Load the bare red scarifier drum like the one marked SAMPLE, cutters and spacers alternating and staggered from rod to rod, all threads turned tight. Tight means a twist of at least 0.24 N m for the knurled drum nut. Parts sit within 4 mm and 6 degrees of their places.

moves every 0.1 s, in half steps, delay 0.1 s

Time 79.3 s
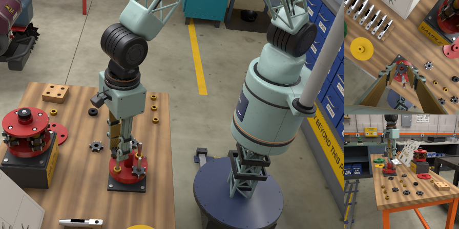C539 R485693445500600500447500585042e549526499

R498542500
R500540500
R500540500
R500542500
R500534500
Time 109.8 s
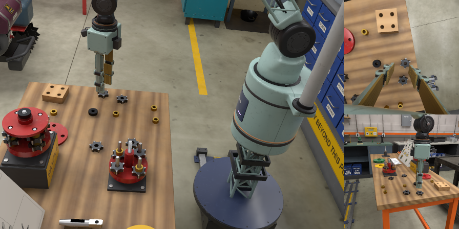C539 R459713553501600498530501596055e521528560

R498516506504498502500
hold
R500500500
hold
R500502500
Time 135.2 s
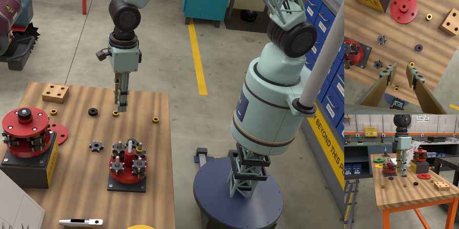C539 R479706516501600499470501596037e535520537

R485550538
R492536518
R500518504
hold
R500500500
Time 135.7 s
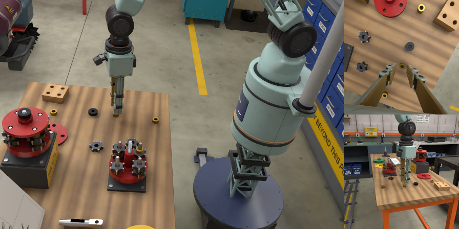C539 R475717526501600499471501596040e526527541

hold
hold
hold
R500516500
R500532500
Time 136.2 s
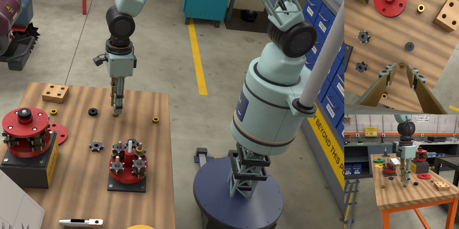C539 R475717526500600500471500596040e526527540

R500536500
R500526500
R500512500
R500504500
hold
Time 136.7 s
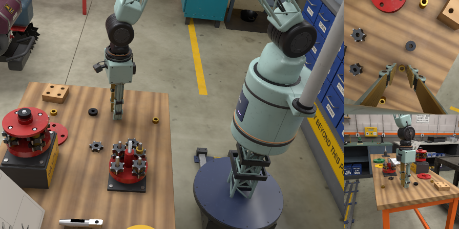C539 R475724526500600500471500596040e521532539

R500500500500500500460
hold
hold
hold
hold
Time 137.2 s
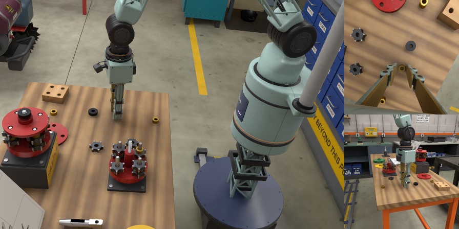C539 R475724526500600500471500596030e521532539

hold
hold
hold
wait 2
R500478490
R501456476
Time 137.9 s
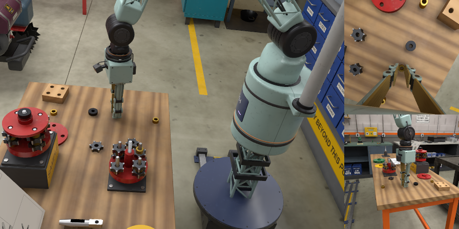C539 R475724526500600500471500596023e521532539

R507436452
R509432430
R512430416
R512434410
R510442408
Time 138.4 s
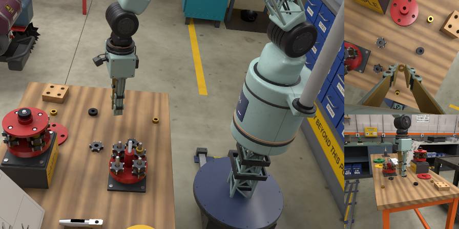C539 R477706509499600501471499596023e534522533

R510444406
R510446404
R512450400
R512454398
R512458398
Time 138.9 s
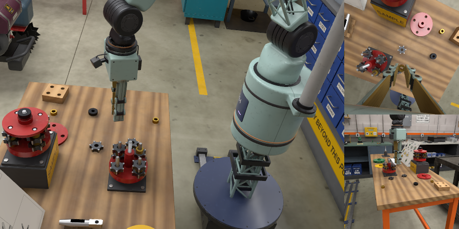C539 R480692483500600501471499596023e546517522

R512464396
R512472394
R512486396
R512502402
R508524422
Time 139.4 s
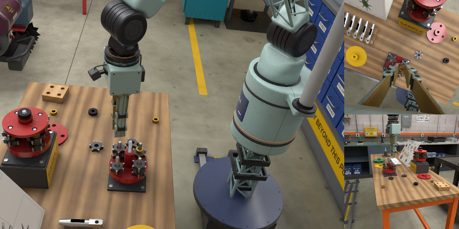C539 R483684455500600501471499596023e552519509

R505540446
R501544472
R500536490
R500520500
hold
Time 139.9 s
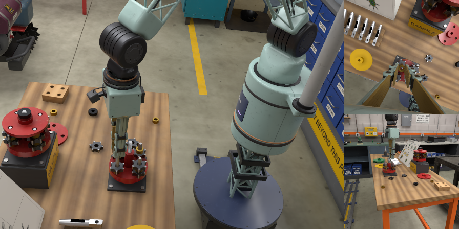C539 R485693445500600500471500596023e549526499

hold
R500500500
R500504500
R500518500
R500534500
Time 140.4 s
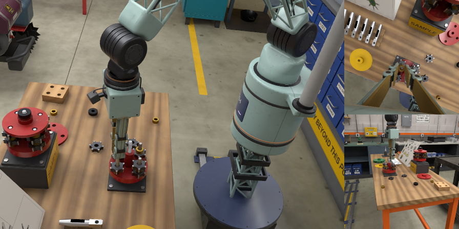C539 R485694445500600500471500596023e549526499

R500544498
R500544500
R500540500
R500532500
R500514500
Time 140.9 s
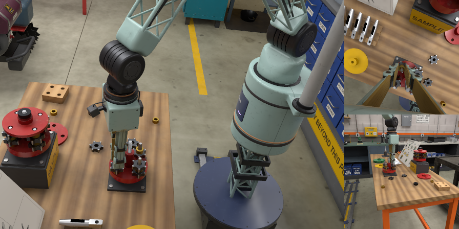C539 R485705445501600500471500596023e545532496

R498504500
hold
hold
R498502500500500502510
R498502500500500502509
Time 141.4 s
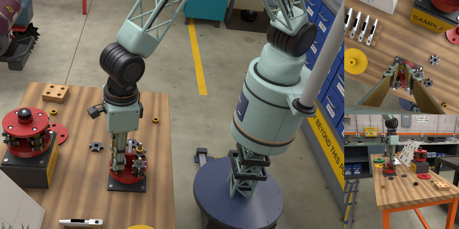C539 R485706445501600500471501596023e544532495

hold
hold
hold
hold
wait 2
R500476502
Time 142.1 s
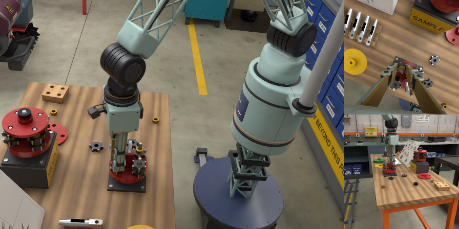C539 R485706445500600500471500596033e544532495

R498450504500502500500
R488432520500506500500
R477438536502512500509
R463460559502516498500
R454484575500518498521
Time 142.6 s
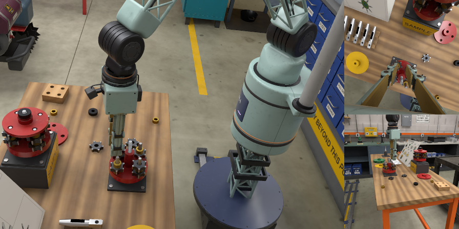C539 R481693450499600500477500597033e548526501

R446518585500518498500
R448540585502518500505
R452562579502518500500
R457574571502516502500
R467580555502512502500
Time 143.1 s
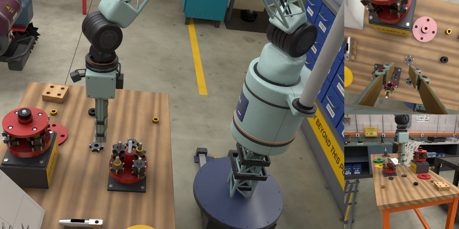C539 R468701472501600499494501600056e537528512

R479578536502510502500
R488562520502508502500
R498540508
R502520502
hold
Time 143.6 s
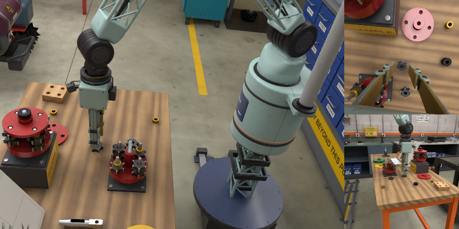C539 R464717479501600500501500600056e526538513

hold
hold
R498514498
R498528498
R498534498
